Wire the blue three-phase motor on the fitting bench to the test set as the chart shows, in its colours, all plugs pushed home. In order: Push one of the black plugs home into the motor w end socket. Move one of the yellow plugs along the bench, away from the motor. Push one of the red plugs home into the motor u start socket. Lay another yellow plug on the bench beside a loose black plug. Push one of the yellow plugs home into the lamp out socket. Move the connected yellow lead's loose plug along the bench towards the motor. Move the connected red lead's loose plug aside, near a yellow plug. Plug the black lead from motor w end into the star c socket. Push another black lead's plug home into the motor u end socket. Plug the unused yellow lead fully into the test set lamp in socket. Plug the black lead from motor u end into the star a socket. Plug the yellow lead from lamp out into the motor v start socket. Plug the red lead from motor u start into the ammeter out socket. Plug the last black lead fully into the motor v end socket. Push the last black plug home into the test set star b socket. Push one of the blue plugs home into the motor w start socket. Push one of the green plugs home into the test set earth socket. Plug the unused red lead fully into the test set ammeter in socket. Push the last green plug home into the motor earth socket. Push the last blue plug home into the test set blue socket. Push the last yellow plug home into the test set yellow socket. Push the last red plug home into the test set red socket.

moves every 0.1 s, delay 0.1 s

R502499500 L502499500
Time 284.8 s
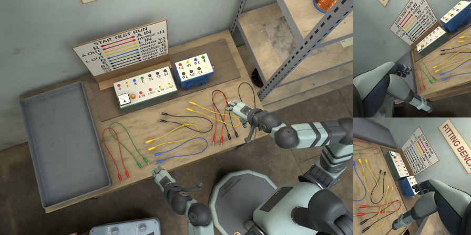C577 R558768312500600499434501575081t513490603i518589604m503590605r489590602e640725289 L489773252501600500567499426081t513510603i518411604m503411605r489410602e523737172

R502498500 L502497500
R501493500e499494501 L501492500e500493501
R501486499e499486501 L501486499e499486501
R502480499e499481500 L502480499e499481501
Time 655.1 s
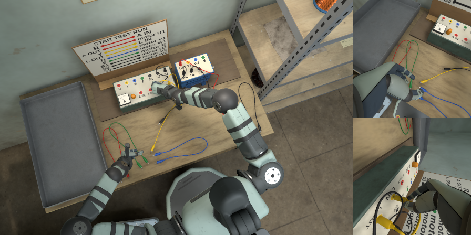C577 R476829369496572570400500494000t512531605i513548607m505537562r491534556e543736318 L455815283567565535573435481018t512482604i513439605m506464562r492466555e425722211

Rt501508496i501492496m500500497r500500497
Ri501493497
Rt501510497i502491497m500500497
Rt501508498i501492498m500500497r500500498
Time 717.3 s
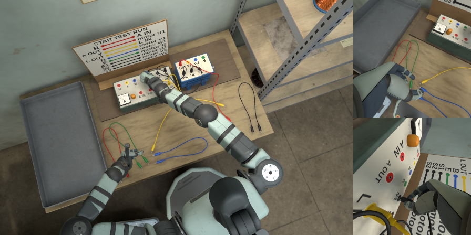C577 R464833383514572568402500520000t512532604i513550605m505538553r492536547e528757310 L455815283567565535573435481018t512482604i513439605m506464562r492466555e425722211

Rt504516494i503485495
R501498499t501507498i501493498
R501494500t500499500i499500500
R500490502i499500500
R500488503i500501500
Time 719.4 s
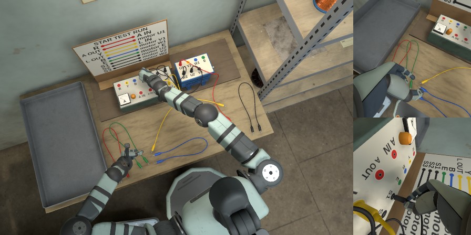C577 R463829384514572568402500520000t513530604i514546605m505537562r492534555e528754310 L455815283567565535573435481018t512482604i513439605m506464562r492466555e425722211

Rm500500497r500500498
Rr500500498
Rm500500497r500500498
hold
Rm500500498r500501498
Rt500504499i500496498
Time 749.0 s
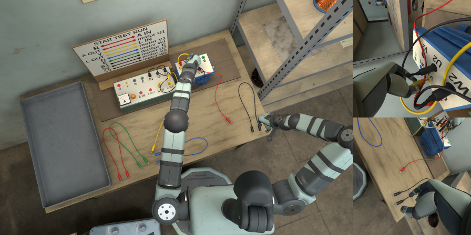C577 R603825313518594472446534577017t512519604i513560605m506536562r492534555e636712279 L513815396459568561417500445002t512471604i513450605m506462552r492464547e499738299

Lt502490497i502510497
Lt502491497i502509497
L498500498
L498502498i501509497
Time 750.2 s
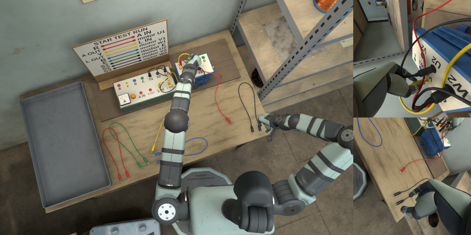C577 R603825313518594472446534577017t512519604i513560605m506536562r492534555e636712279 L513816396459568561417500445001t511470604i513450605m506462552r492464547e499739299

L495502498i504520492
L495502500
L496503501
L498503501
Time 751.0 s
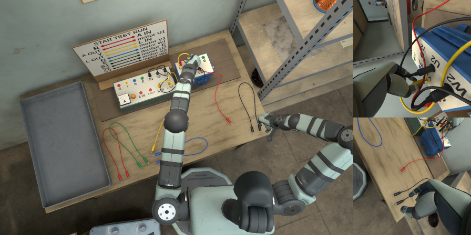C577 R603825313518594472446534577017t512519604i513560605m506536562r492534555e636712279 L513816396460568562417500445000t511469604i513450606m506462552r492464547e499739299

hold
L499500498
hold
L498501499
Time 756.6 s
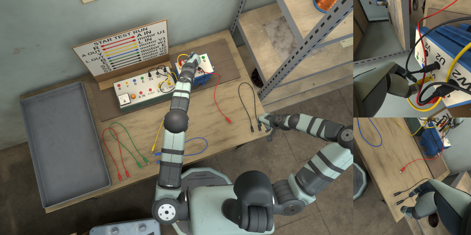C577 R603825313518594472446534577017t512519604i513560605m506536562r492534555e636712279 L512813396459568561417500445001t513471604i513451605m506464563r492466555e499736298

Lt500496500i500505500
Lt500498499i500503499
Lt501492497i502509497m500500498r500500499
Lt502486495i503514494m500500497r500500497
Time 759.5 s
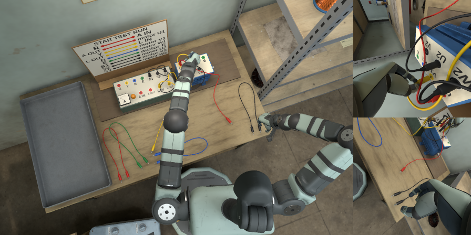C577 R603825313518594472446534577017t512519604i513560605m506536562r492534555e636712279 L512812397459568561417500445000t513469605i513453606m506464562r492466555e498737299

Lt501489496i502512496m500500498r500500498
Lt502484494i503517493m500500497
Lr500500497
Lm500500497
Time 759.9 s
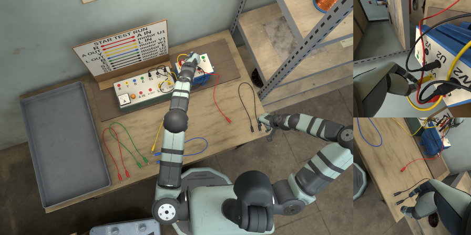C577 R603825313518594472446534577017t512519604i513560605m506536562r492534555e636712279 L512812397460568561417500445000t513468604i515454606m506464560r492466553e498737299

Lm500500497r500500498
Lr500500498
Lm500500497r500500498
hold
Lm500500498r500500498
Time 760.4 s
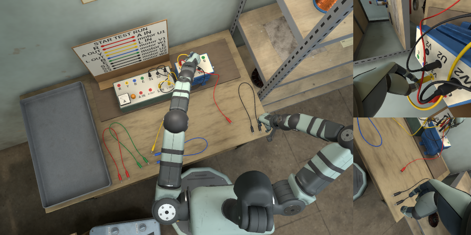C577 R603825313518594472446534577017t512519604i513560605m506536562r492534555e636712279 L512812397460568561417500445000t514467604i516454606m506463556r492466550e498737299

hold
L499502497m500499498r500499498
L499503497
L498505497
L498508497
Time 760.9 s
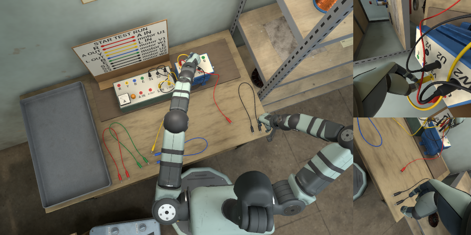C577 R603825313518594472446534577017t512519604i513560605m506536562r492534555e636712279 L512812397460568562417500445000t514467604i516454606m506463553r492465548e498737299

L497510498r500499499
L497512498
L496512497
L496512496
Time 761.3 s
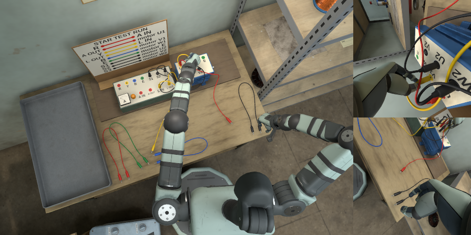C577 R603825313518594472446533577017t512519604i513560605m506536562r492534555e636712279 L512813397460567563417501445000t513467604i516454606m506462553r492464547e498738299

L495512496
L496512496
hold
L496509497
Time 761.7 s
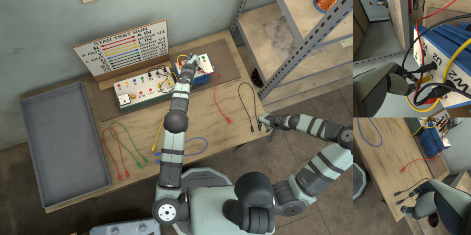C577 R603825313518594472446533577017t512519604i513560605m506536562r492534555e636712280 L512814397460567562417501445000t513467604i516454606m506462553r492464547e498738299

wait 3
L497503498
L499498498
L499498499t501491496i500511495m500500502r500500502
L499498498t500502499i498500498m500501506r500502505
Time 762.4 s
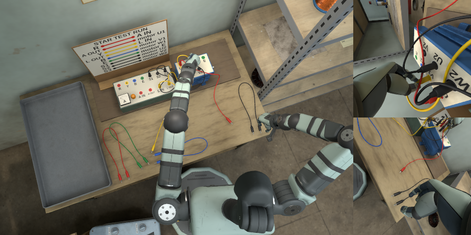C577 R603825313518594472446534577017t512519604i513560605m506536562r492534555e636712279 L512814397460568561417500445000t514467604i516454606m506462553r492464547e498738299

Lt499509500i497491499m500501507r500502507
Lt499510501i498490500r500501505
Lt499511500i498490500m499500504r500500504
Lt499508500i499496500
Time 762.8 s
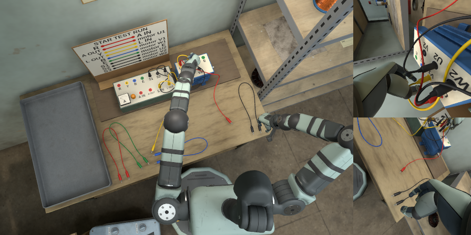C577 R603825313518594472446534577017t512519604i513560605m506536562r492534555e636712279 L512814396459568561417500445008t513475605i513446605m506464560r492466554e498737299

Lt500506500
Lt500506500i500499500m500500501
L501498495t500507500i500497500
L504497491
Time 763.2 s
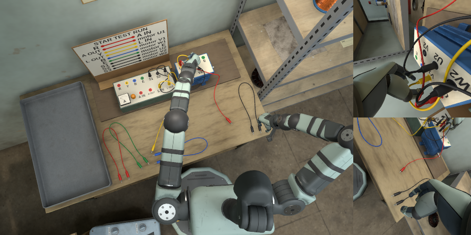C577 R603825313518594472446534577017t512519604i513560605m506536562r492534555e636712279 L512814396459568561417500445016t513482604i513443605m505464562r492466555e498737299

L507496487
L509493484t500502500
L509486482t501500500
L509480483
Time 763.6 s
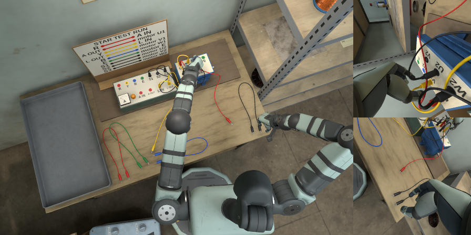C577 R603825313518594472446534577017t512519604i513560605m506536562r492534555e636712279 L515811391460568561417500445021t512485604i513440605m505464563r492466555e501732297

L505485489t501499500
Lt500497500
L499500499500500500500
Lt500497500
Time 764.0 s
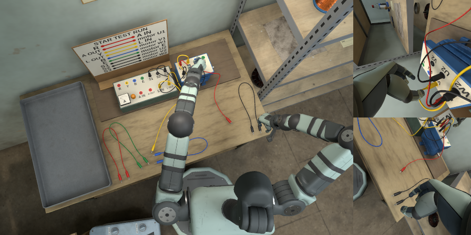C577 R603825313518594472446533577017t512519604i513560605m506536562r492534555e636712279 L517807388460568561417500445020t513484604i513440605m505464563r492466555e502725294

L499499499
hold
hold
L501492497e497497499
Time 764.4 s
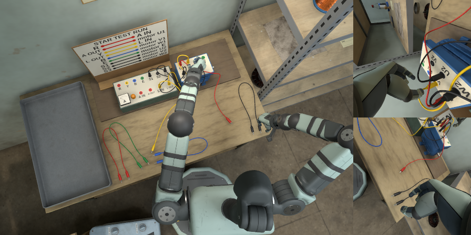C577 R603825313518594472446534577017t512519604i513560605m506536562r492534555e636712279 L517807388459568561417500445018t513482604i513440605m505464563r492466555e502725294

L503483494
L508480487496500497500
L515484479491499493500
L519490475487499491500
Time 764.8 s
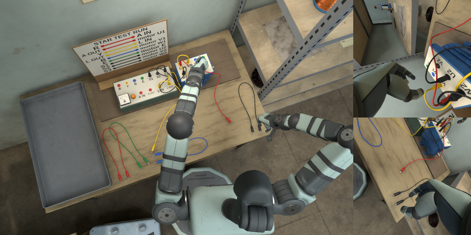C577 R603825313518594472446534577017t512519604i513560605m506536562r492534555e636712279 L521800384462572558417501445017t513482604i513440605m505464563r492466555e502720292

L521498474486499490500
L520505475486499489500
L519509476486499489500
L519510477486499489500
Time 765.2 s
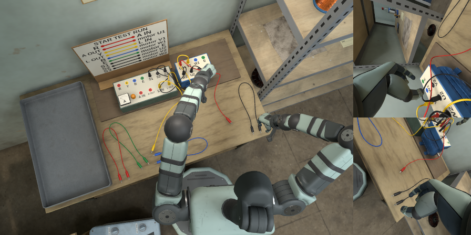C577 R603825313518594472446534577017t512519604i513560605m506536562r492534555e636712279 L530801373473587541418502443017t513482604i513440605m505464563r492466555e500715289

L519512476485499489500
L518514476486499490500
L518516477486500490500
L517518478486500489500
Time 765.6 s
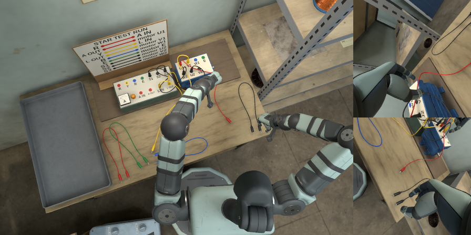C577 R603825313518594472446534577017t512519604i513560605m506536562r492534555e636712279 L540808362487597521419502441017t513482604i513440605m505464563r492466555e498717290

L516519479486499489500
L516520479486499489500
L515521480486499489500
L515522481486499489500
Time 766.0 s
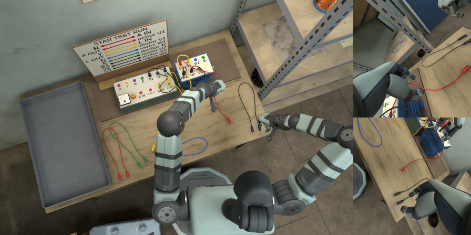C577 R603825313518594472446534577017t512519604i513560605m506536562r492534555e636712279 L548817353504600499420503440017t513482604i513440605m505464563r492466555e494723294

L514523482486499490500
L514525483486499490500
L513526483487499489500
L511528484487499489500
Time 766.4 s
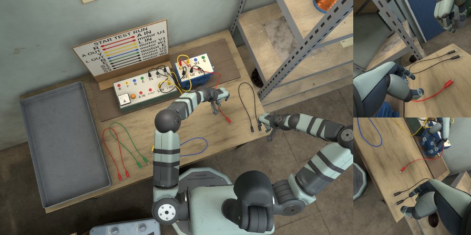C577 R603825313518594472446534577017t512519604i513560605m506536562r492534555e636712279 L555828345519596478421502438017t513482604i513440605m505464563r492466555e491735299

L510529486486499489500
L509530488486499489500
L508532489486499489500
L506532492487499490500
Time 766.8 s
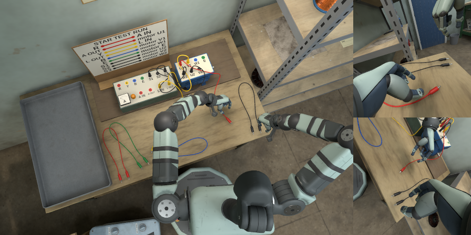C577 R603825313518594472446534577017t512519604i513560605m506536562r492534555e636712279 L560841338534585459423501437017t513482604i513440605m505464563r492466555e489753301

L503529494489499491500
L501524495491499493500
L500518497494499495500
L500511498497500497500
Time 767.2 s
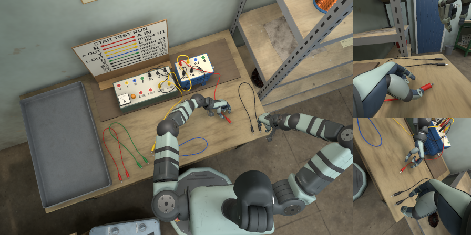C577 R603825313518594472446534577017t512519604i513560605m506536562r492534555e636712279 L562852336544572447423500436017t513482604i513440605m505464563r492466555e490775299

L499504498499500499500
hold
hold
hold
L502501495500499500500t500499500i500501500
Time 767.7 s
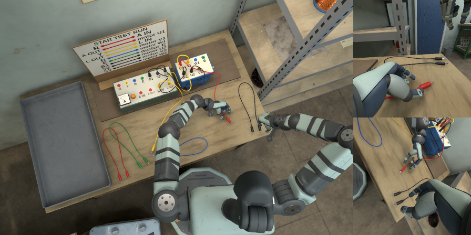C577 R603825313518594472446534577017t512519604i513560605m506536562r492534555e636712279 L563854336546571446423500436017t513482604i513440605m505464563r492466555e491780297

L505504491t499500500
L506507490500499500500t500495499i500505499m500500499r500500499
L505508491500499500500t500499500i500501500m500499500r500500501
L503509494m500499500r500500501
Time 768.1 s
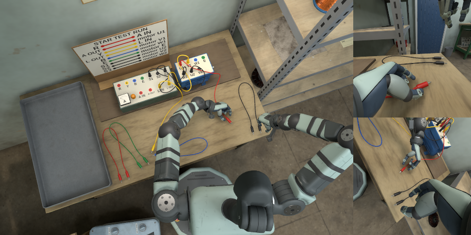C577 R603825313518594472446534577017t512519604i513560605m506536562r492534555e636712279 L564857333546571446424500435016t513481604i513442605m505464562r492466555e492780297

L502508496t500496500i500504500m500500499r500500499
L501504497t500500501i500500501m500501500r500500499
Lt500499500i500501500
Lm500500501r500500501
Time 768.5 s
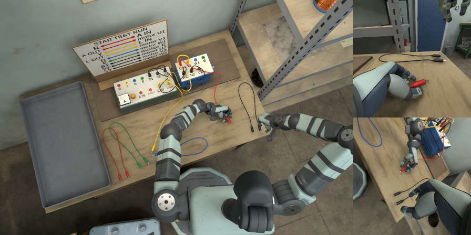C577 R603825313518594472446534577017t512519604i513560605m506536562r492534555e636712279 L566860332546571446425500434012t513478604i513444605m505463562r492466555e493783296

L499500498
Lt499501500i500499500
hold
L499500498t499498500i500502500
L499501498t499497500i500504500
Lt499496500
Li500504500
Lt499496500i500505500
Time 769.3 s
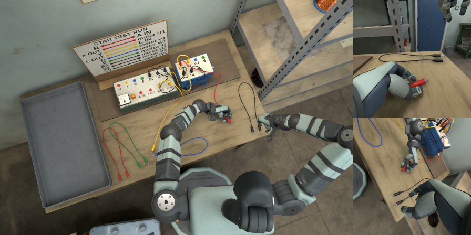C577 R603825313518594472446534577017t512519604i513560605m506536562r492534555e636712279 L566860332546571446424500434009t514476604i513445605m505464562r492466556e493783296

Li500505500
Lt499496500i500506500
Lt499496500i500506500
Lt498498500i500507499
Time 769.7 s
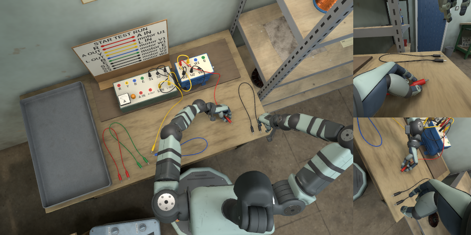C577 R603825313518594472446534577017t512519604i513560605m506536562r492534555e636712279 L566860332547571447425500434004t514473605i513449606m505464562r492466556e493783296

Lt499495499i501508498
Lt500487496i502515494m500500498r500500498
L498501498t501480492i504522490m500500497
Lt501479492i504522490r500500497
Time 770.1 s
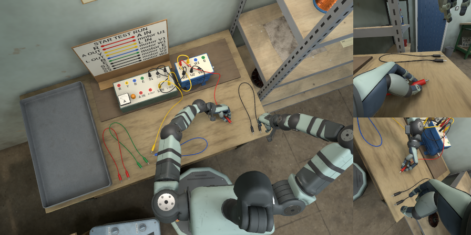C577 R603825313518594472446534577017t512519604i513560605m506536562r492534555e636712279 L566860332547570446424500434002t514472605i513452606m505463561r492466555e493783296

Lm500500497
Lr500500498
L499500498m500500497r500500498
hold
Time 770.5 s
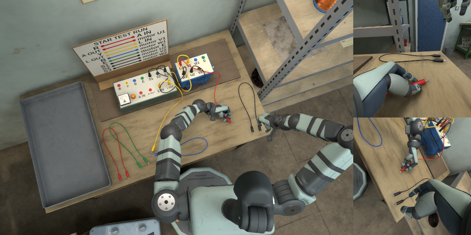C577 R603825313518594472446534577017t512519604i513560605m506536562r492534555e636712279 L566860332546570446425500434001t514471605i514452606m505463558r492466552e493783296

Lm500500497r500500498
L499498498
L499488498502500501500m500500498r500500498
L499475499504500502500t502482493i503518492m500500498r500499498
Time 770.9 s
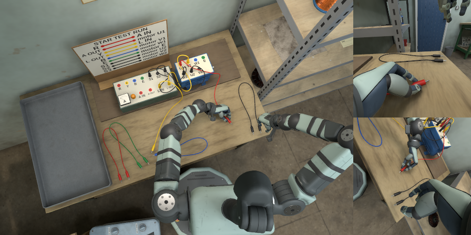C577 R603825313518594472446534577017t512519604i513560605m506536562r492534555e636712279 L566859332546571446425500434001t513472605i514453606m505463555r492466550e493783296

L499459499507501504500t501488496i501512495
L497450498510502506500t502489496i502511496m500499498r500499498e488439510
L494446499512502508500t501487496i502513495
L490448500512502508500t502485495i503515494r500499499
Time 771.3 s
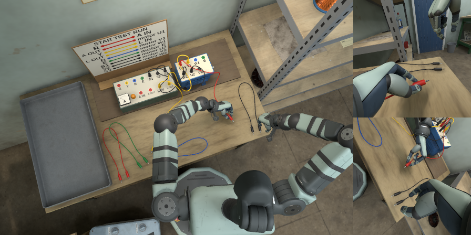C577 R603825313518594472446534577017t512519604i513560605m506536562r492534555e636712280 L565841332540580455424502436002t513472605i513452606m505463553r492465548e488762301

L484452501511502508500t502483494i503517493
L478453504511502508500t502481493i503519492
L472457507512502508500t502479492i503521491
L467461508512503508500
